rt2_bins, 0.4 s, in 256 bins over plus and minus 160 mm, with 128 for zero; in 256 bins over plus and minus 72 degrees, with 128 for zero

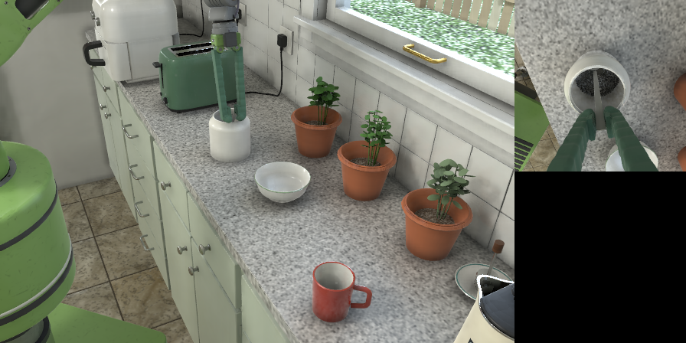R 657 -318 148, -19 -15 -97, 63 -77 0, 13. Camera -518 -779 768, 80 26 -54, 32 -95 1

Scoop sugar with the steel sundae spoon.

0 122 122 134 132 121 128 254
